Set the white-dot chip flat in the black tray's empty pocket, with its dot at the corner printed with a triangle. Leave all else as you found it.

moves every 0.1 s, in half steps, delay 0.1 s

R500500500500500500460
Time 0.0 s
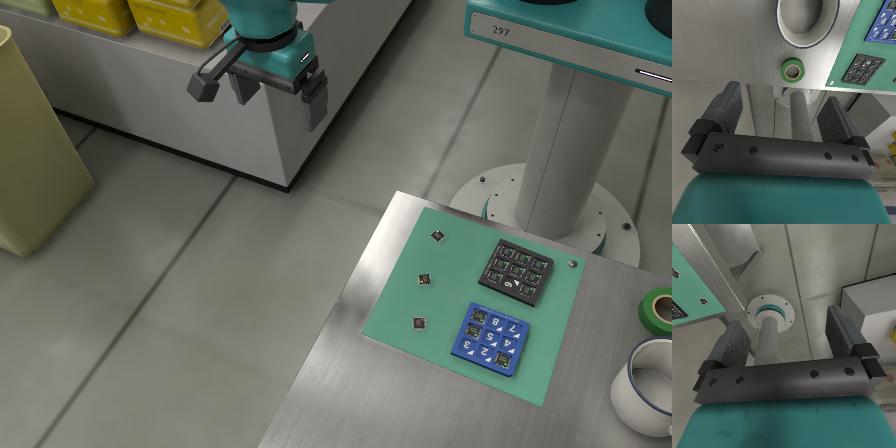C554 R475636394501600500415500553094 L591631323500600500415500553094

R513500494500502500460
R530502484500504500460
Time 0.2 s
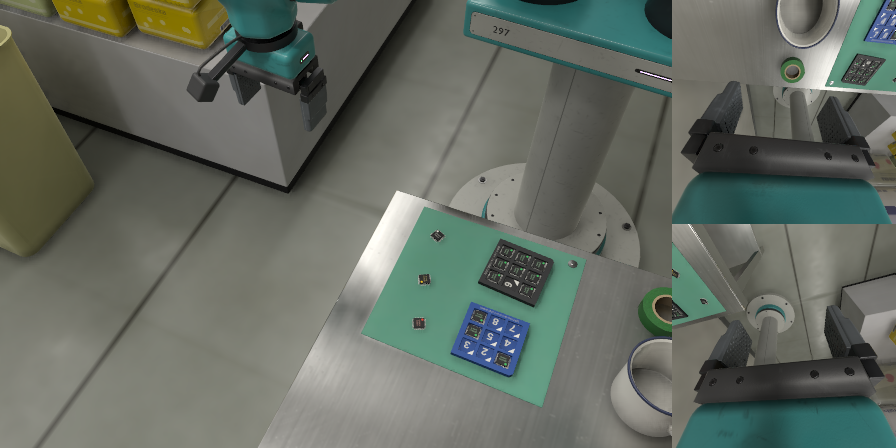C554 R477636393501600500416500554078 L591631323500600500415500553094

R554506474502506499460
R572512466502508499460
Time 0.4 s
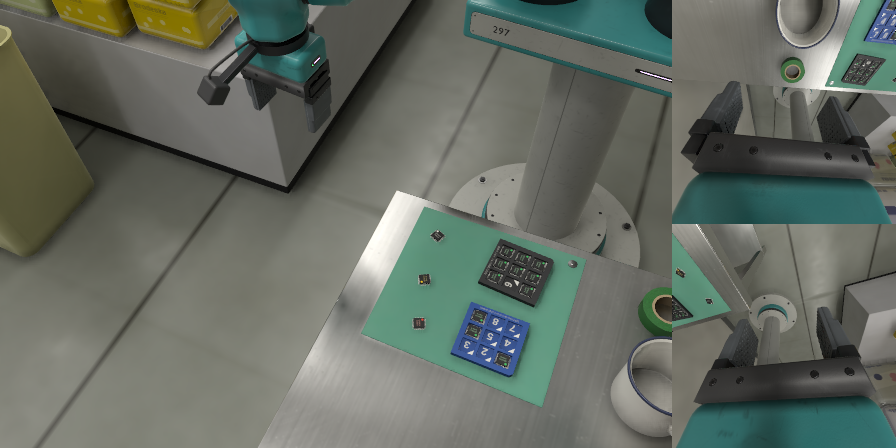C554 R481636391501600501417500556065 L591631323500600500415500553094

R582520459501510497461
R590528456501514497500
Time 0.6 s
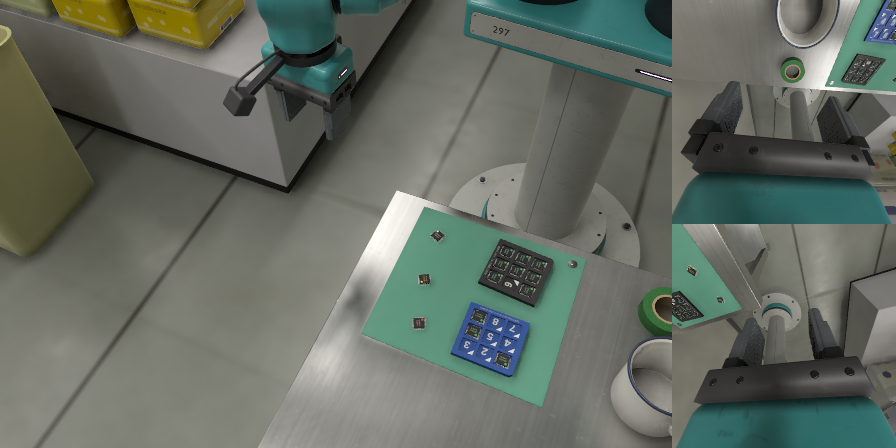C554 R490638386501600501419501559047 L591631323500600500415500553094

R590536456502514499500
R590542456502514499500
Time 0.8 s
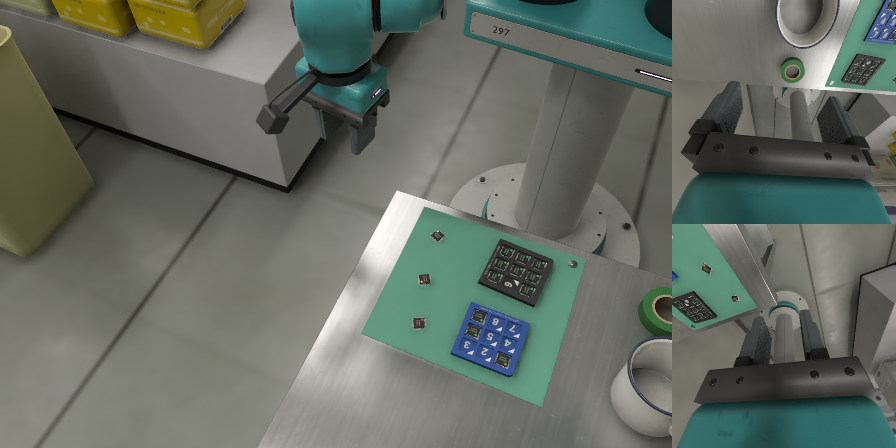C554 R501642382502600502422500563029 L591631323500600500415500553094

R583550461501514497500
R580558463501514497500
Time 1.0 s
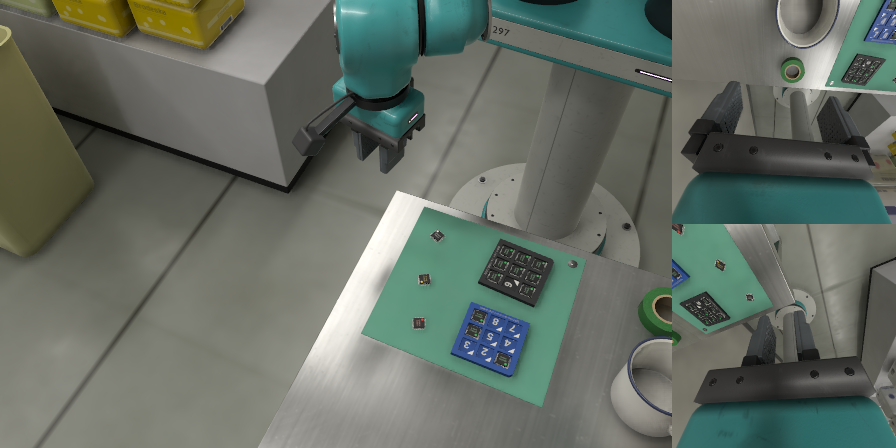C554 R510647377502600502426500567026 L591631323500600500415500553094

R569564467501512497500
R554566474501510497500
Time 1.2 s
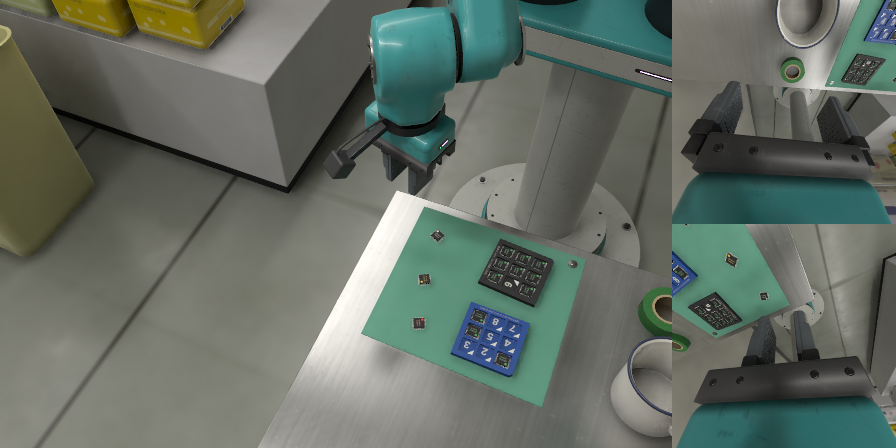C554 R518654374503600503429500571026 L591631323500600500415500553094

R536558482502508499500
R521550488500506500500
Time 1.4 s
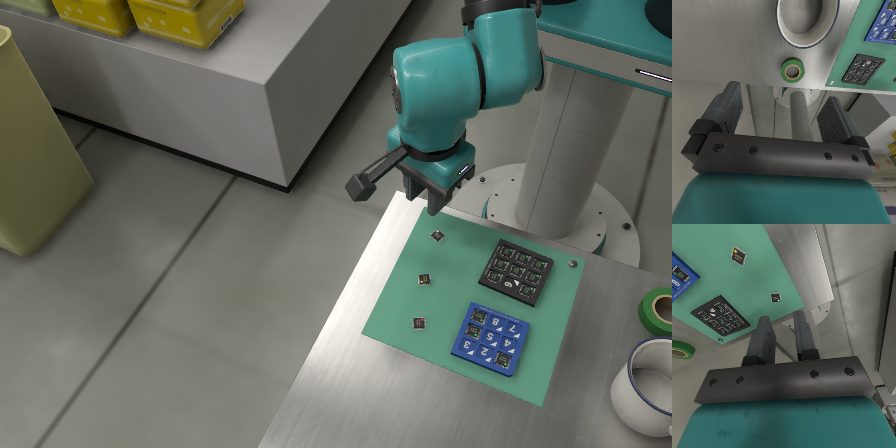C554 R522661372504600504432499573026 L591631323500600500415500553094

R511536495499504498500
R506524499
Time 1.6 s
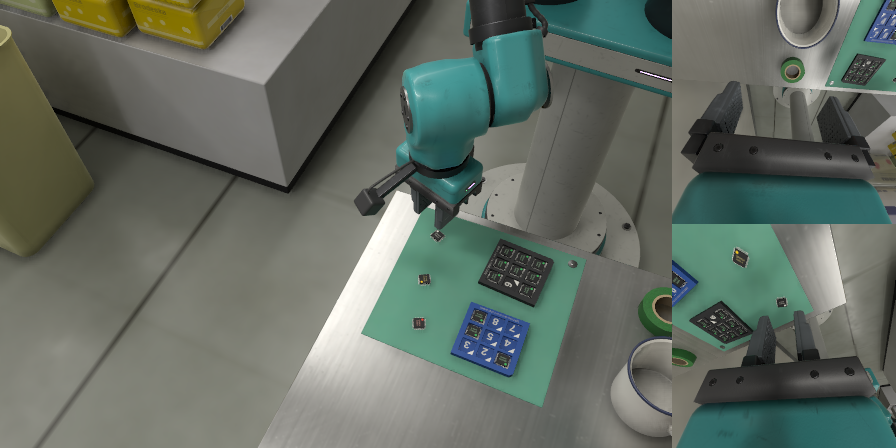C554 R523666371504600504433500574026 L591631323500600500415500553094

R502512499
R499508498
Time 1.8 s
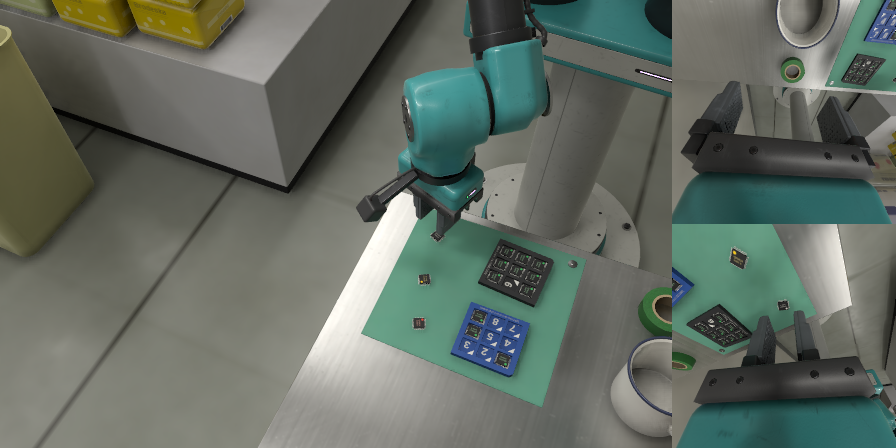C554 R524667371504600504433500574026 L591631323500600500415500553094

hold
hold
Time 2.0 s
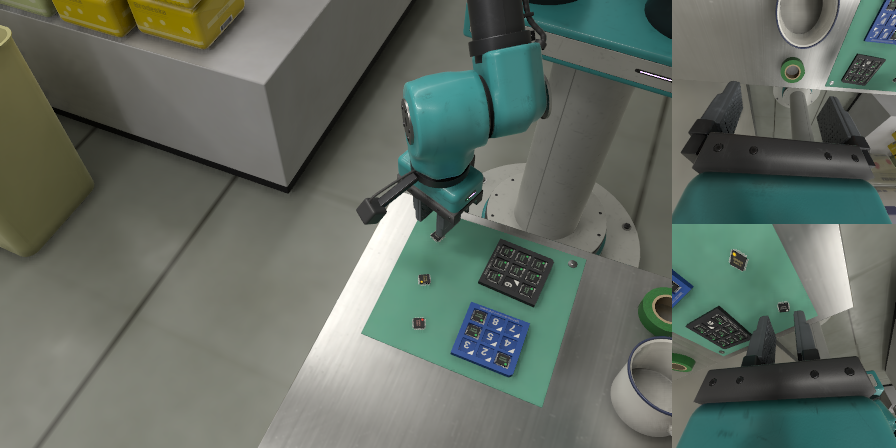C554 R524668371504600504433500574026 L591631323500600500415500553094

R501502502
R503514501
R503528501
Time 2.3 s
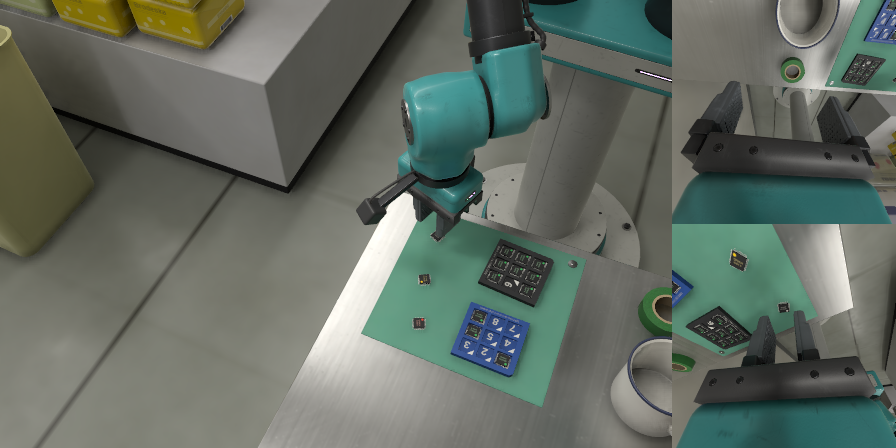C554 R524668371504600504433500574026 L591631323500600500415500553094

R503534501
R503532501
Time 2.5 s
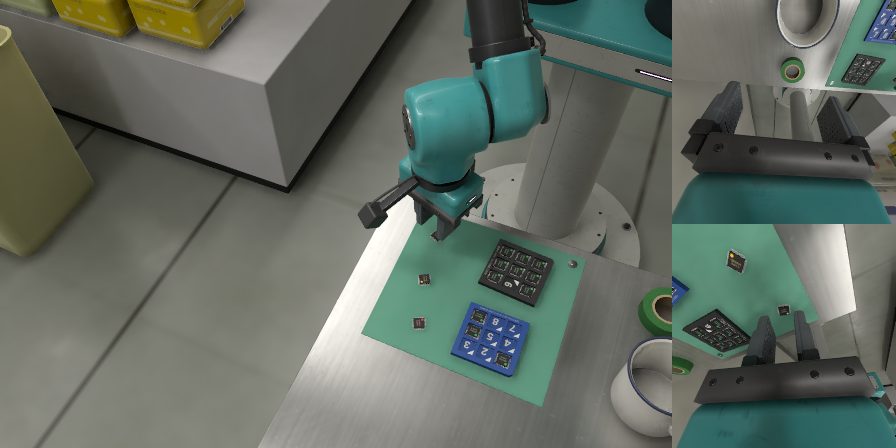C554 R524672371504600504433500574026 L591631323500600500415500553094

R500524500
R500520500
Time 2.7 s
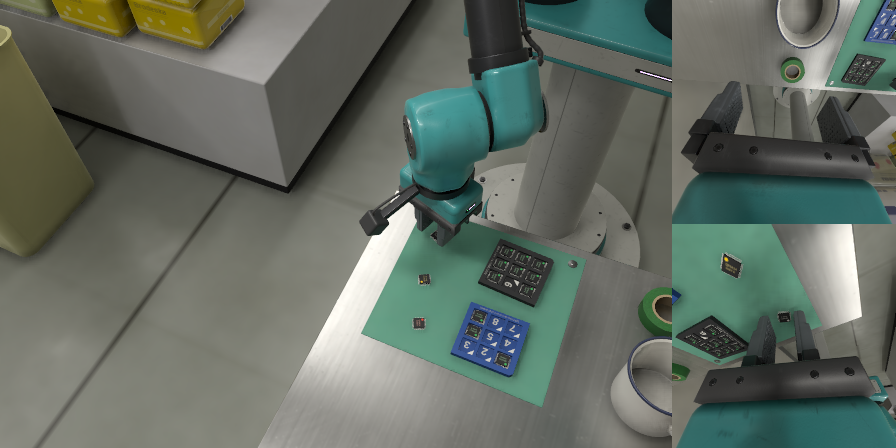C554 R524675371504600504433500574026 L591631323500600500415500553094

R500516500
R500510500
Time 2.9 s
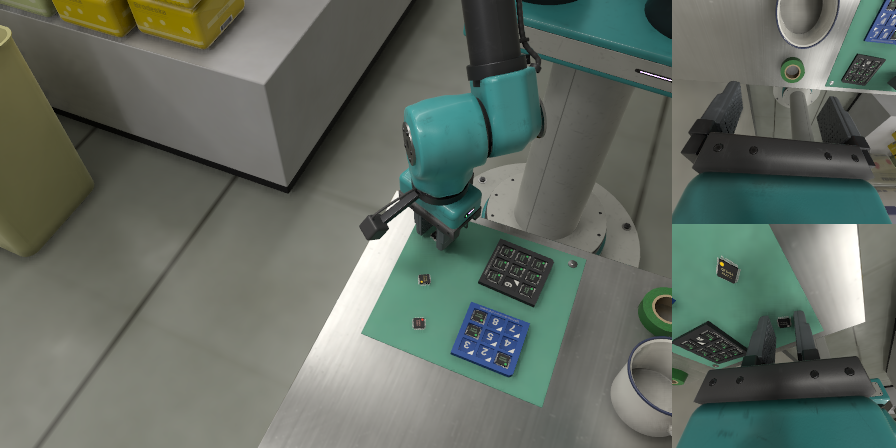C554 R524677371504600504433500574026 L591631323500600500415500553094

R500504500
hold
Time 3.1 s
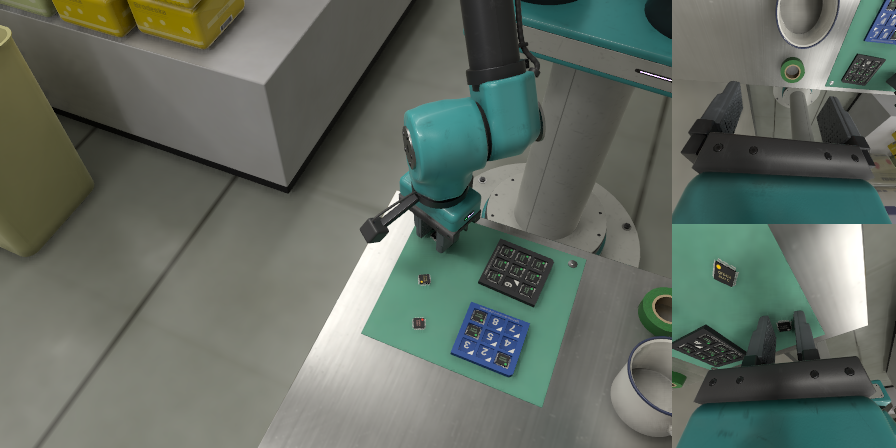C554 R524678371504600504433500574026 L591631323500600500415500553094

hold
R500504500499500498489
R500502500
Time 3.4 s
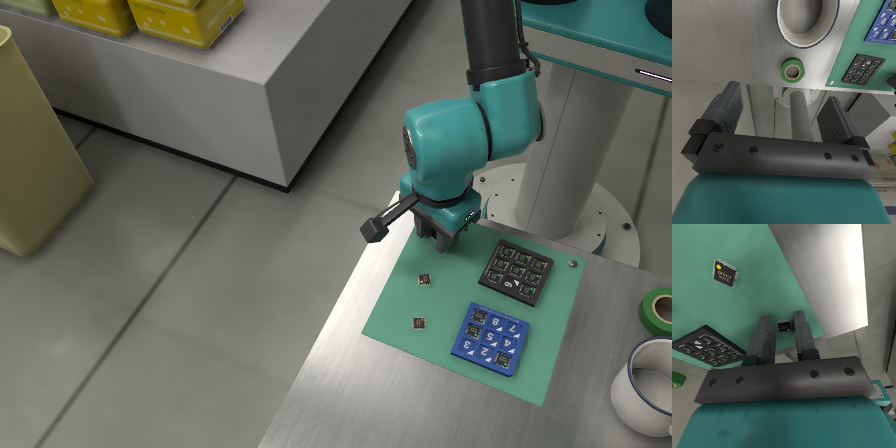C554 R524678371504600504433500574026 L591631323500600500415500553094

hold
hold
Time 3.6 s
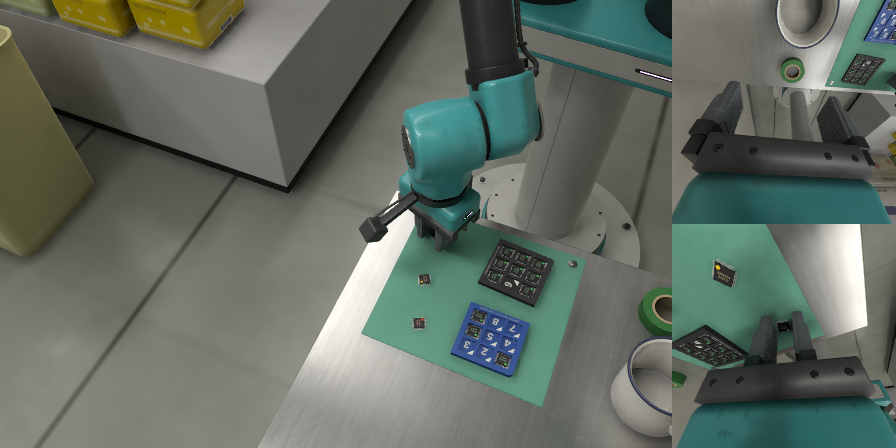C554 R524678371505600503433501574015 L591631323500600500415500553094

R502502499500500500497
hold
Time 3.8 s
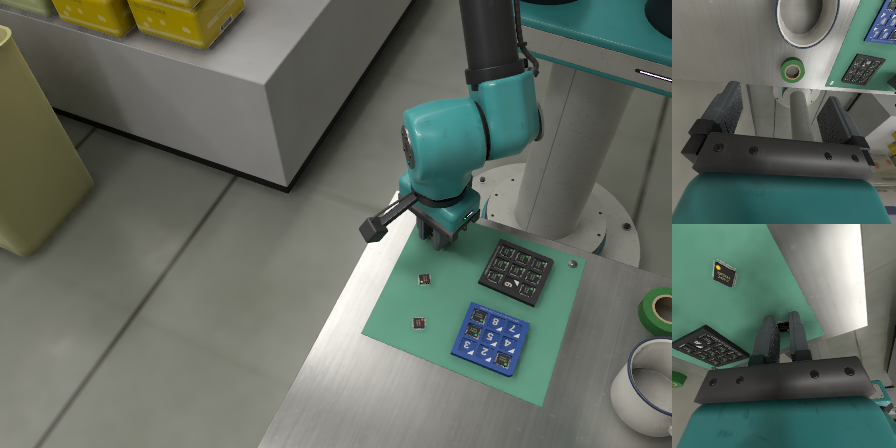C554 R524678371505600503433501574015 L591631323500600500415500553094

hold
R500502500502500499496
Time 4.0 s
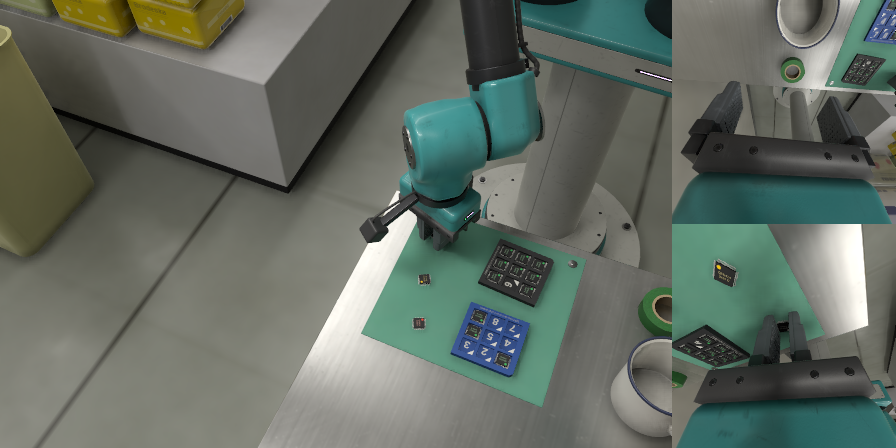C554 R524678371505600503433501574015 L591631323500600500415500553094

R500502500502500499509
R500502500500500500490
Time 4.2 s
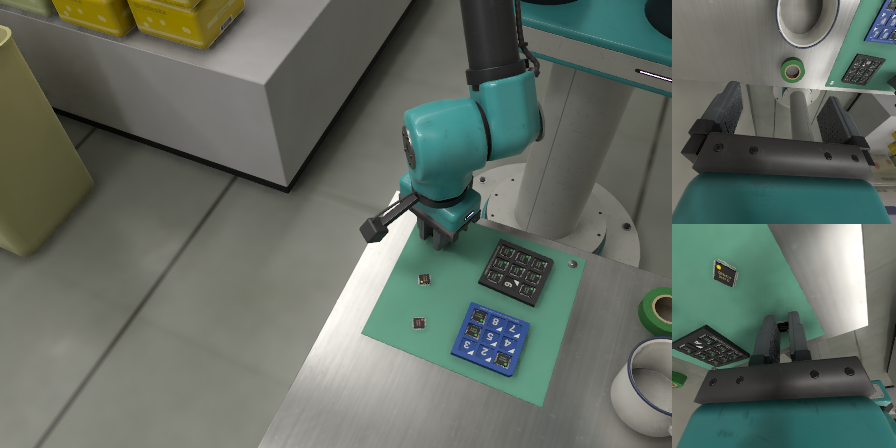C554 R524678371505600504433500575015 L591631323500600500415500553094

hold
hold
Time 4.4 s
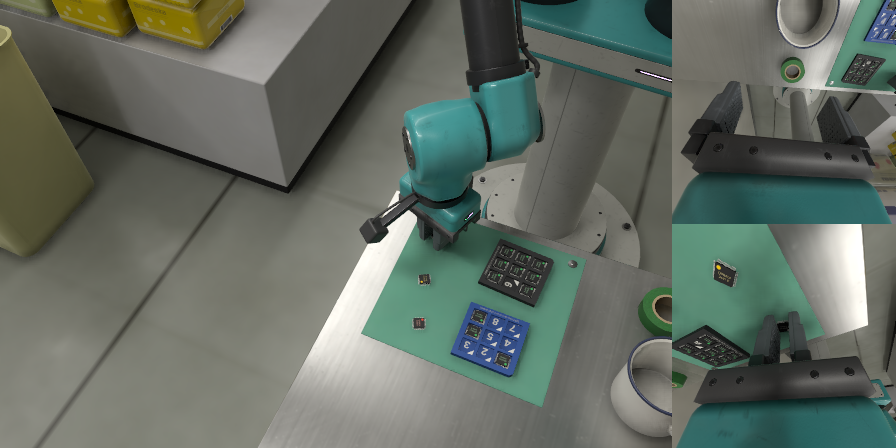C554 R524678371504600504433500575014 L591631323500600500415500553094

hold
R500502500500500500510
R500504500500500500506
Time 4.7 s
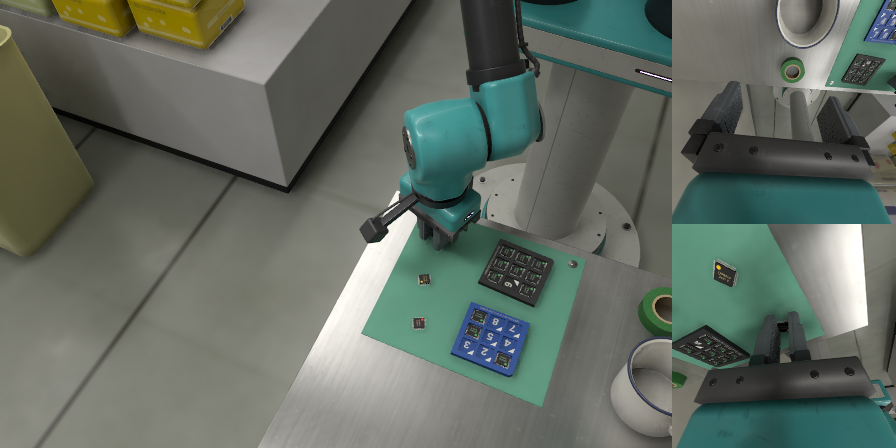C554 R524678371504600504433500575014 L591631323500600500415500553094

hold
hold
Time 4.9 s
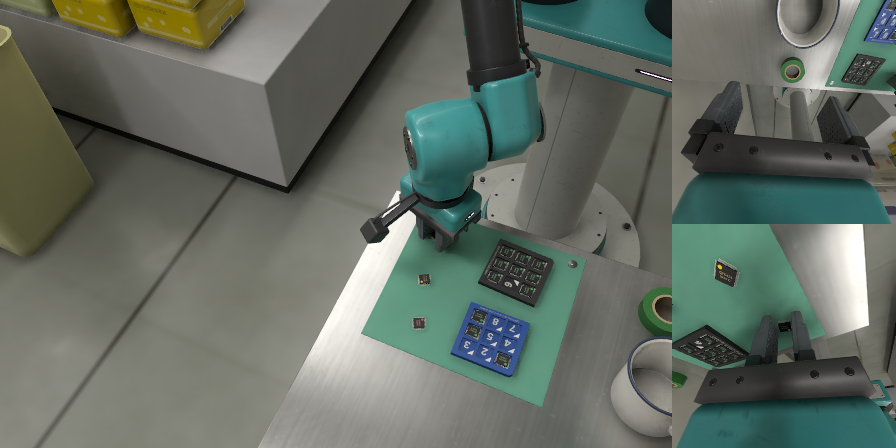C554 R524678371504600504433500574020 L591631323500600500415500553094

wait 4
R501504502499500498494
hold
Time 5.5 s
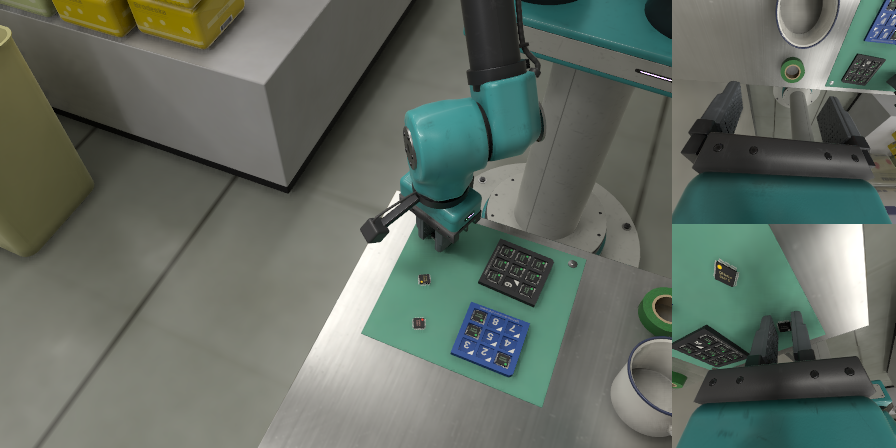C554 R524678371505600503433501575018 L591631323500600500415500553094

hold
R500504500502500499500
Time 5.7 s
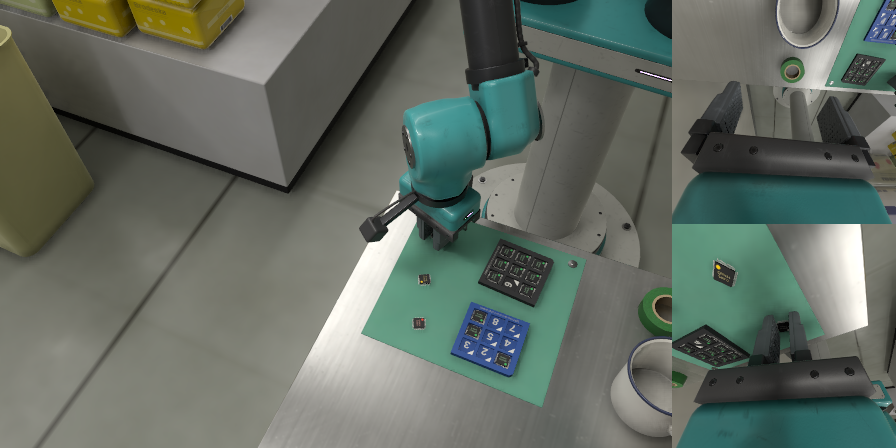C554 R524678371505600503433501575015 L591631323500600500415500553094

L500500500
hold
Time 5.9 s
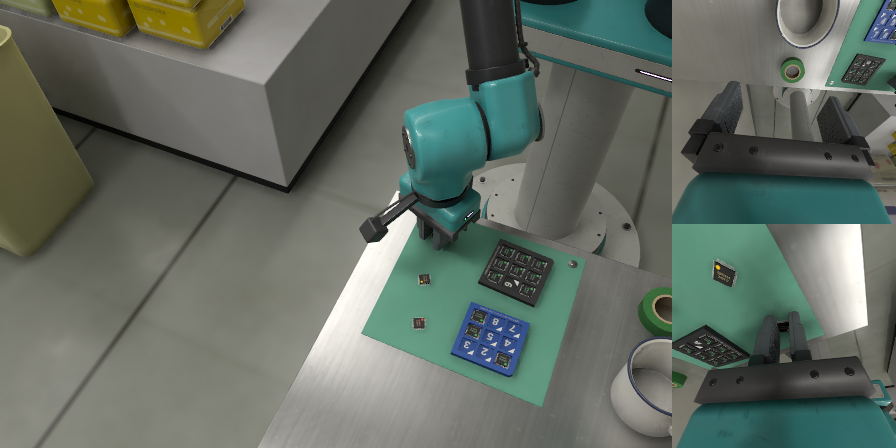C554 R524678371505600504433500575015 L591631323500600500415500553094

R502504499
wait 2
R508494492499512498500
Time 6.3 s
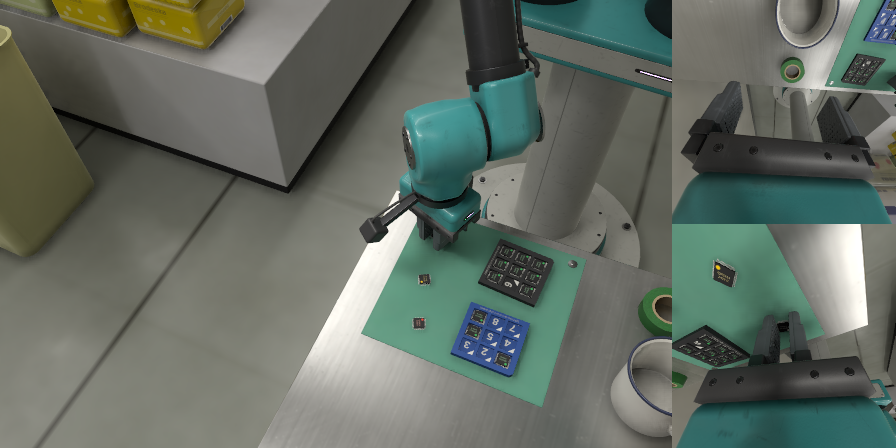C554 R524678371505600504433500575015 L591631323500600500415500553094

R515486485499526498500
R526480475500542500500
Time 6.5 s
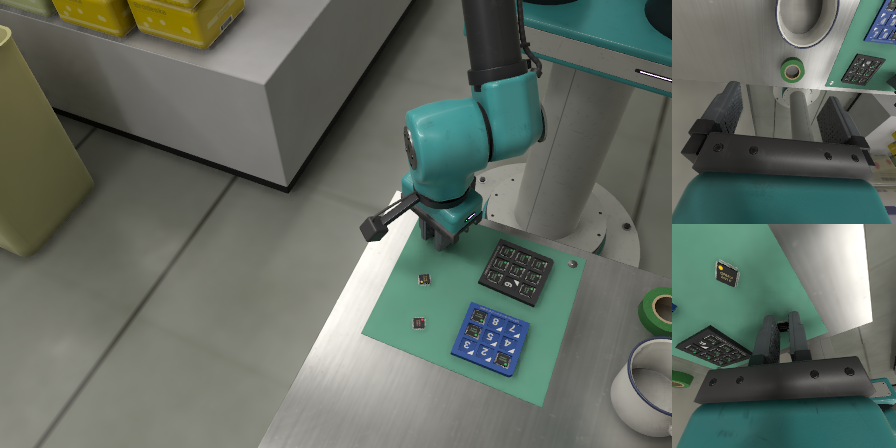C554 R526676369505600503441501581015 L591631323500600500415500553094

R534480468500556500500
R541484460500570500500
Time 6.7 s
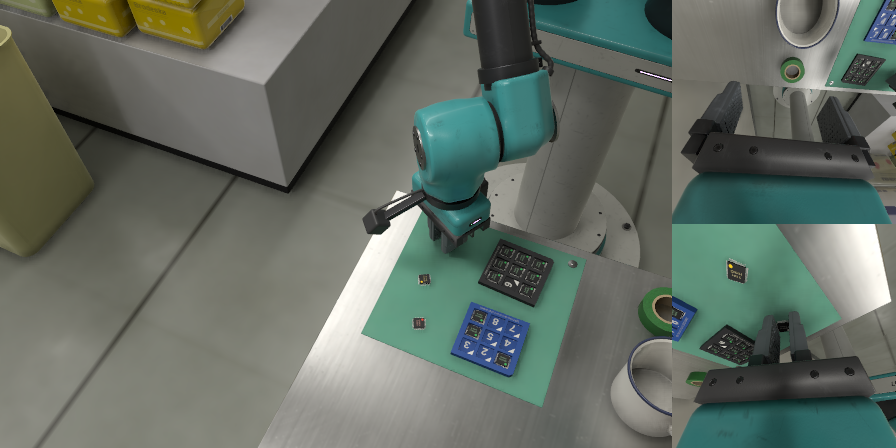C554 R530674366506600502459500591015 L591631323500600500415500553094

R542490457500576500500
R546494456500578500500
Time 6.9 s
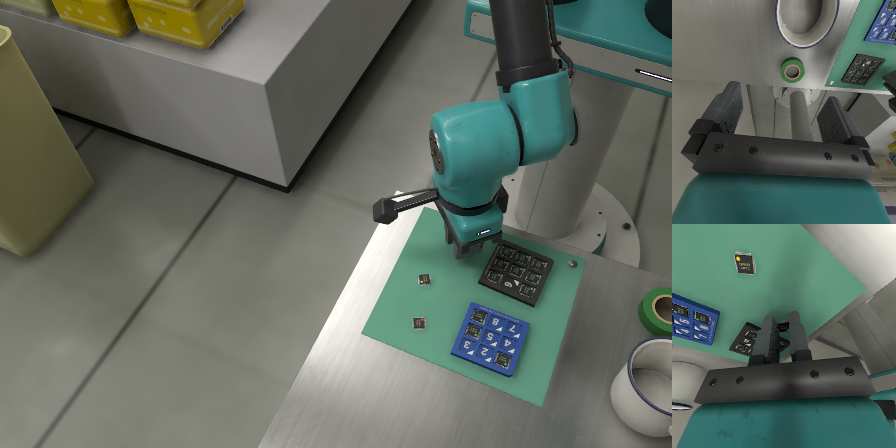C554 R534673361506600501487500599015 L591631323500600500415500553094

R546494456499578498500
R540496458499570498500
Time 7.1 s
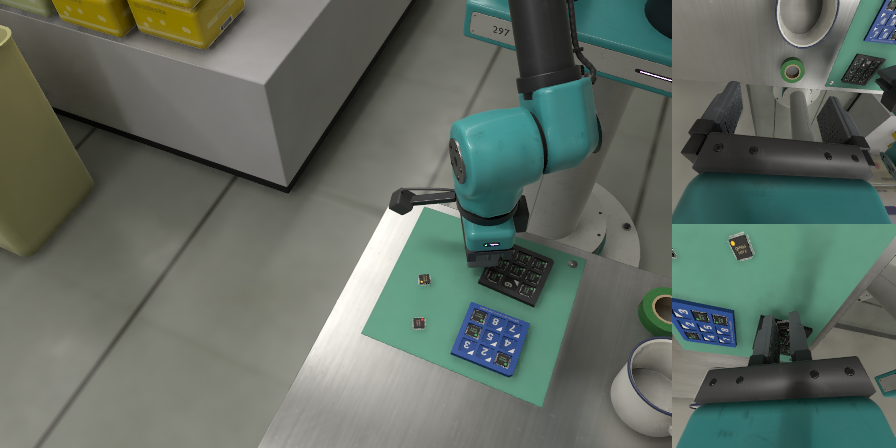C554 R539672356506600499516500599015 L591631323500600500415500553094

R533500466500558500500
R524500476500542500500
